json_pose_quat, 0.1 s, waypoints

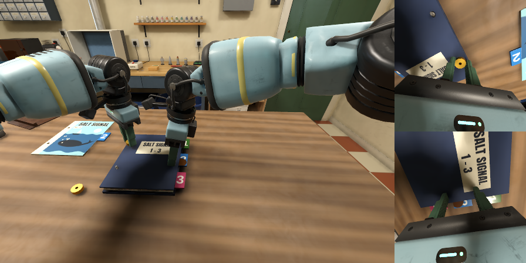R 593 12 41, 4 21 -98, 99 -14 1, 60. L 666 148 47, 0 1 -100, 77 64 0, 24. Base. Head -7 34. Camera 242 -12 350, 82 -11 -56, -13 -99 0
{"right": {"position": [0.593, 0.012, 0.041], "rotation": [0.068, -0.750, -0.653, -0.084], "gripper": 0.060}, "left": {"position": [0.666, 0.148, 0.047], "rotation": [0.003, -0.424, -0.906, -0.002], "gripper": 0.024}, "base": [0.000, 0.000, 0.000], "head": [-0.129, 0.595]}

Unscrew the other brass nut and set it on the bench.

{"right": {"position": [0.594, 0.012, 0.038], "rotation": [0.066, -0.749, -0.654, -0.086]}, "left": {"position": [0.666, 0.148, 0.046], "rotation": [0.004, -0.425, -0.905, -0.001], "gripper": 0.011}, "base": [0.001, 0.000, -0.001]}
